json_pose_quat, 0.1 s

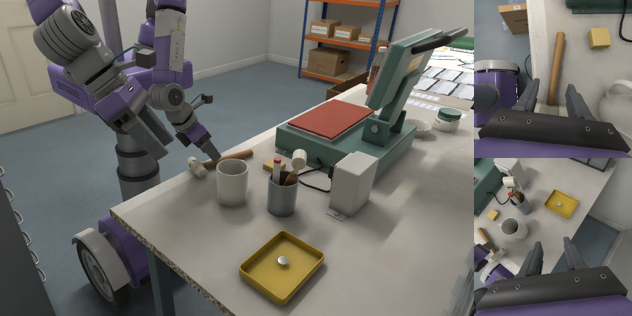R 590 -272 247, 43 37 -82, 66 -75 1, 42. L 417 7 53, 14 51 -85, 96 -26 0, 52. Camera 1049 -575 534, -58 64 -50, 74 68 1
{"right": {"position": [0.590, -0.272, 0.247], "rotation": [0.100, -0.892, -0.341, -0.280], "gripper": 0.042}, "left": {"position": [0.417, 0.007, 0.053], "rotation": [0.169, -0.764, -0.583, -0.217], "gripper": 0.052}}

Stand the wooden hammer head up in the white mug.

{"left": {"position": [0.418, 0.010, 0.029], "rotation": [0.169, -0.765, -0.582, -0.220]}}
